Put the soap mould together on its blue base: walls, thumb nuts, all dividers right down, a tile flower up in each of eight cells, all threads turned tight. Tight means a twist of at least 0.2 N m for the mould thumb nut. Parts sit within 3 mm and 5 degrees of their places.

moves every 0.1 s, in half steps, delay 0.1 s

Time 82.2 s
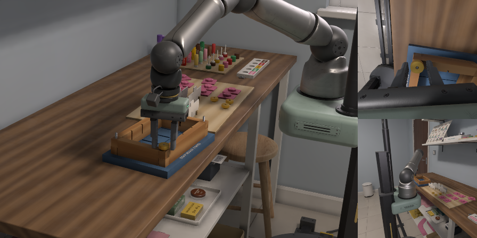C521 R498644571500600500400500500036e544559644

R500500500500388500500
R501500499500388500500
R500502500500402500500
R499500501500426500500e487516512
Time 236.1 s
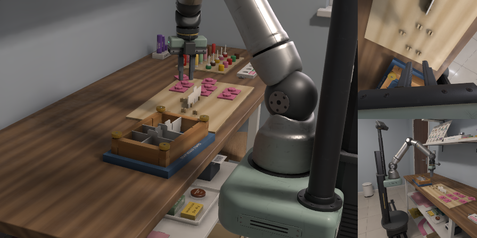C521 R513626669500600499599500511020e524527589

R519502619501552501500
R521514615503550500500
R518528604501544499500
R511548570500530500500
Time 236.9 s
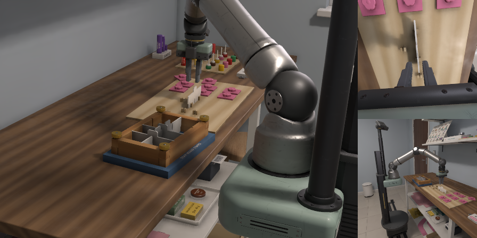C521 R518640699500600500594500466020e522552614

hold
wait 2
R500500500
R500510500
R501528499500502500500
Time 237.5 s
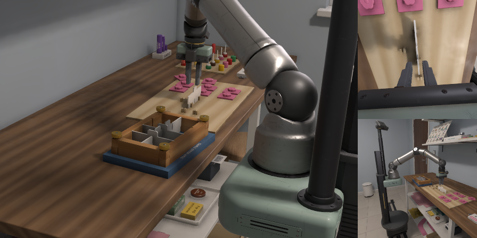C521 R518641699500600500594500466020e522552614

R501542499
R500548500
R500542500
R500530500
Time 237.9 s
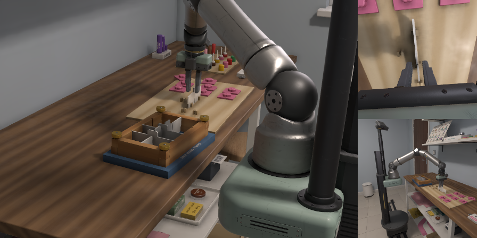C521 R518650699500600500594500465020e521556616

R500518500
R500508500
R500504500
R500502500500500500480
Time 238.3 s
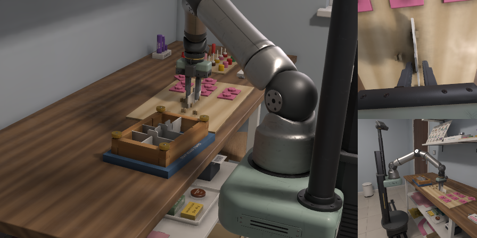C521 R518654699500600500594500465020e521557616

hold
hold
hold
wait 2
R500474500
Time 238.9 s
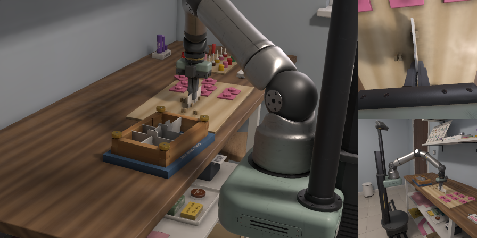C521 R518654699500600500594500465002e521557616

R500446500e498478486
R499418499
R497404494500498500500
R498404472500484500500
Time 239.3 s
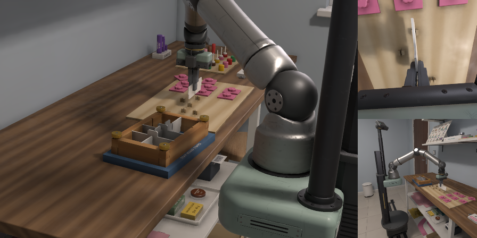C521 R518640698500600500594500465002e521550612

R492422442500470500500
R487454413499458499500
R486484395499448499500
R486498386499442499500
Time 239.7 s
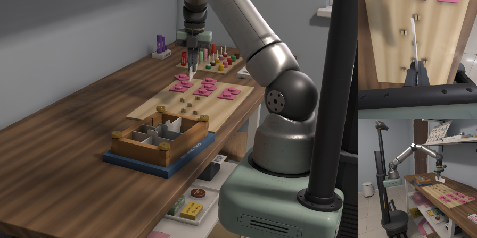C521 R515626680500600501600500496002e523533597

R485500385499442499500
R485500388500444500500
R485500388500444500500
R486500386499444499500
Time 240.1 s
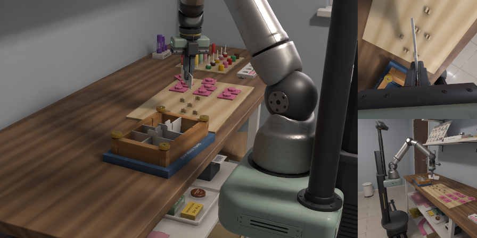C521 R512626658500600501594500535002e529519580

R485500388499444499500
R485498388499444499500
R486500389499444499500
R487506396497448500500
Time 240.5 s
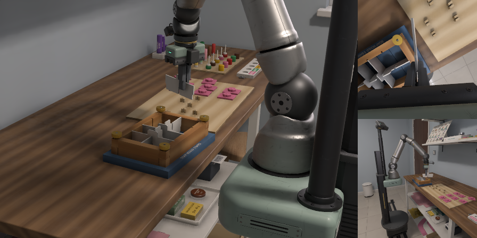C521 R509626633500600501570499572002e539510566

R488514412499454501500
R492532442500470500500
R495546472500486500500
R497544491
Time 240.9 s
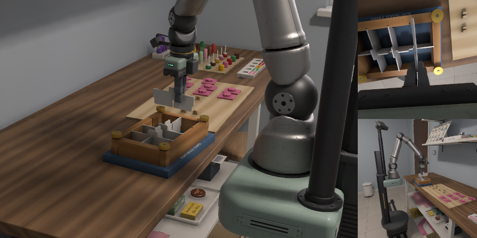C521 R507632616500600501546499589002e540509563

R501532499
R500516500
hold
hold
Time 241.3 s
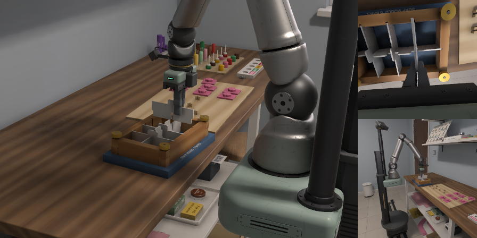C521 R507637616500600500545500589002e538510565

R501504501
R501510501e487506501
R500512500
R499512499
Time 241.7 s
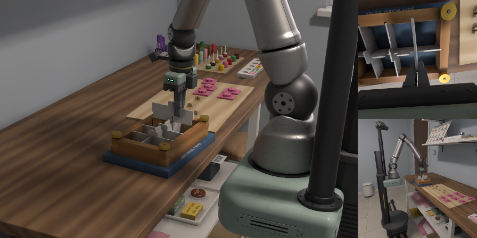C521 R507639616500600500545500589002e536511565

R501512499
R500514500
R500514500
R500514500
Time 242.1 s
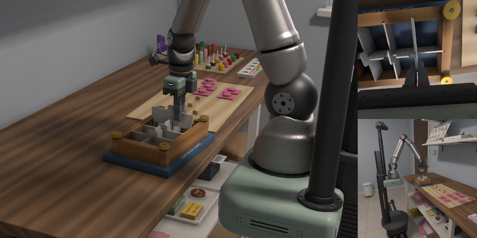C521 R507643616500600500545500589002e534512567

R500512500
R500512500
R500512500
R500512500
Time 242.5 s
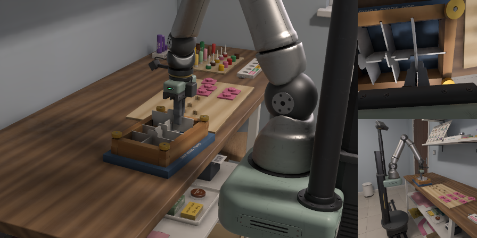C521 R507645616500600500545500589002e532513568

R500514500
R500518500
R500518500
R500516500
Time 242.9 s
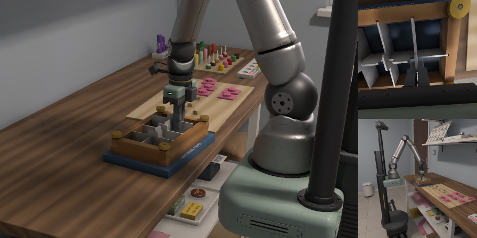C521 R507649616500600500545500589002e530515571

R500514500
R500510500
R500506500
hold
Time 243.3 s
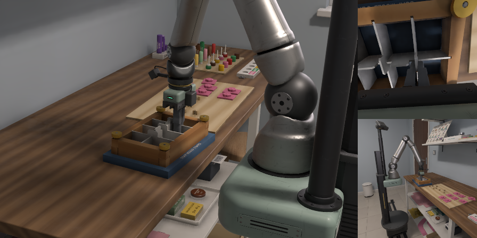C521 R507651616500600500545500589002e529516572

hold
R500502500500500500514
hold
hold
hold
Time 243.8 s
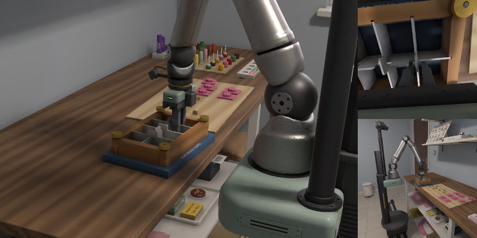C521 R507651616500600500545500589016e528516572

hold
hold
R500478500
R500454500
R500442500
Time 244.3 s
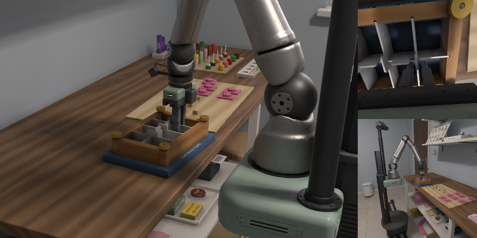C521 R507644616500600500545500589016e532514569

R499444501
R500454500
R500468500
hold
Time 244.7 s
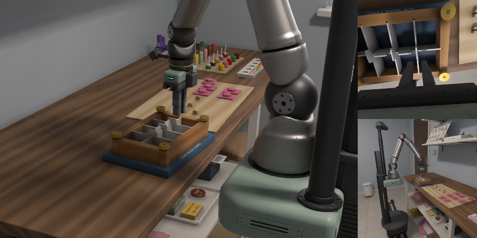C521 R507636616500600501545500589016e538510564

R500498500
R500500500
hold
B500499500
B500495500
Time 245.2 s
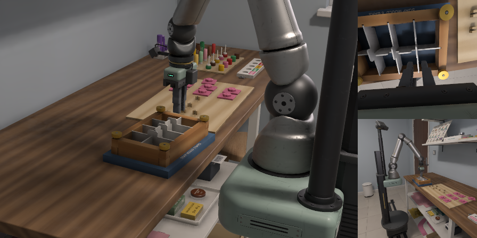C521 R507635616500600500545500589016e538510564

B500487500
B500477500
B501468500
B501460500
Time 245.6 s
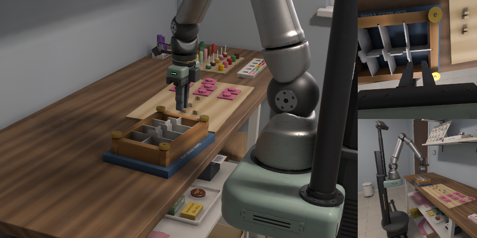C521 R510635624500600501545500589016e542510572

B500453500
B500447500
B500441500
B500437500
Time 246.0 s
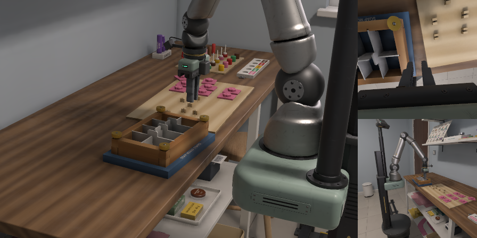C521 R519635646500600500545500589016e551510594

B501435499
B501434499
B500433500
B500434500
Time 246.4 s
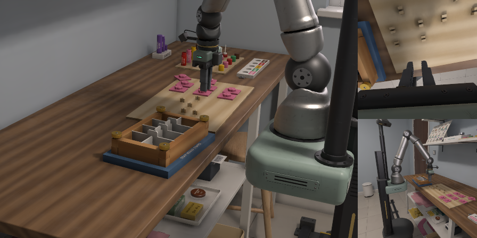C521 R530635674500600500546500589016e562510622

B501436500
B501440500
B500445500
B500451500
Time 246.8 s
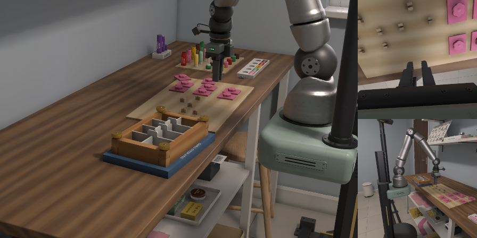C521 R540635699500600500546500589016e572510647

B501457500
B501465500
B500474500
B500483500
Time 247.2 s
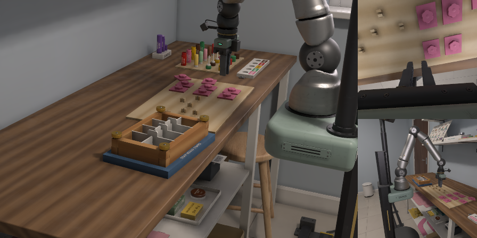C521 R546635714500600500546500589016e577510662

B500492500
hold
hold
hold
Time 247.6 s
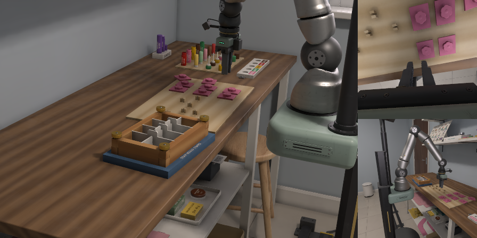C521 R546635716500600500545500589016e578510664

hold
R501500504500524500500
R503500509500550500500
R504500510500570500500
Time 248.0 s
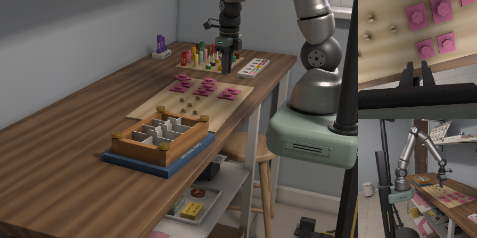C521 R547635717500600500561500579016e577510664

R505500511500584500526
R505500514500590500500
R505502514500594500500
R507512513500592500500
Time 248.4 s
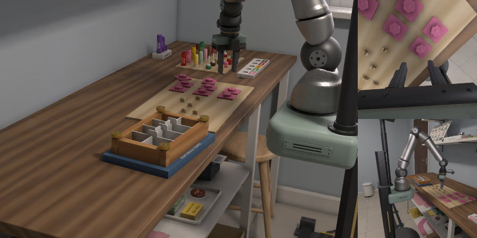C521 R548635720500600500597500522042e573511663

R507522513500586500500
R504534510500568500500
R503544509500548500500
R503542506500526500500
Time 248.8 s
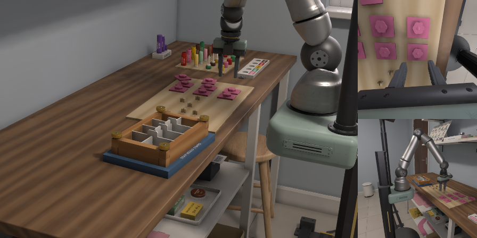C521 R549643722501600500595499470042e565516666

R501532501500510500500
R501518499
hold
hold
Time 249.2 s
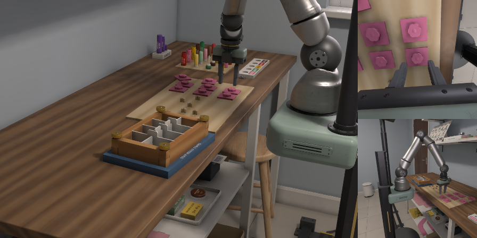C521 R549647722501600500594499465042e562518668

hold
hold
R499500499
R497500497
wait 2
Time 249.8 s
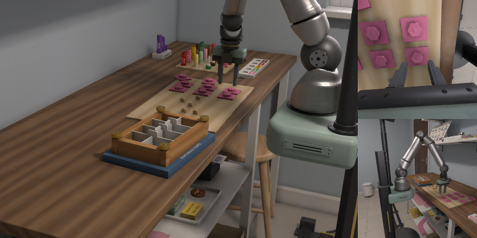C521 R549647722501600500594499465042e562518668

hold
R501524501
R500546503
R500546503
R501534501501500501500
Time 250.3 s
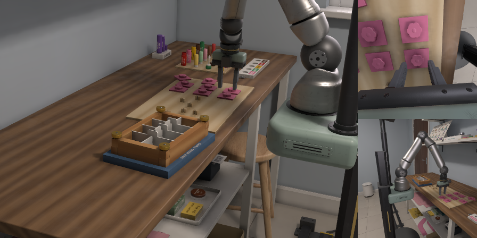C521 R549654722501600500594499465042e559521672

R501520499
hold
R500500500
R499500501500500500460
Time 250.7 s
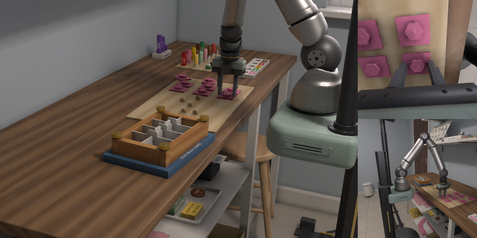C521 R549657722500600500594500465042e558522674

R499500501500500500460
R500500500500500500470
hold
hold
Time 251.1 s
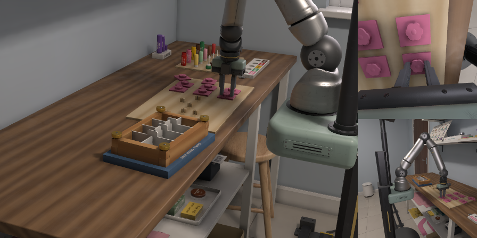C521 R549657722500600500594500465027e558522674

hold
R500472500e506488478
R500440500
R500412500
R499396496
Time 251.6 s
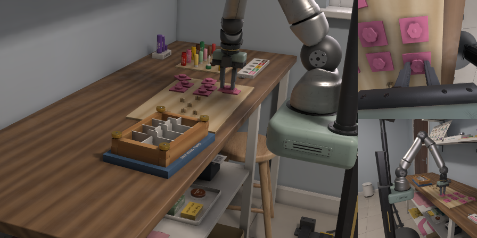C521 R549645723500600500594500465027e563517666

R488402467
R473422434
R463454408499502499500
R459482393
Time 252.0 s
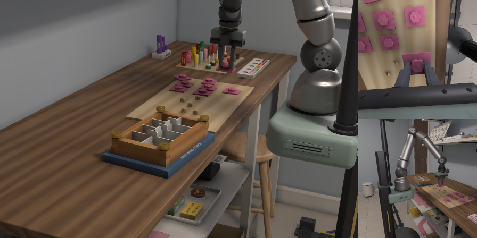C521 R543628707500600500593500464027e578508652

R456498387500502500500
R455500386500504500500
R454500387
R455500386499502501500
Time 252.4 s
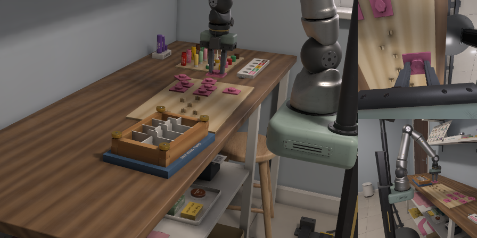C521 R534628684500600501593500463027e585506645

R456500387499504501500
R456500387
R454500387499504501500
R455500388
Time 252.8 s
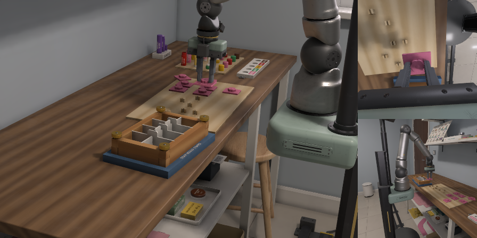C521 R524628659500600501592500460027e585506639

R455500388499502499500
R456500387499502499500e476512448
R455500386499504501500
R456500387
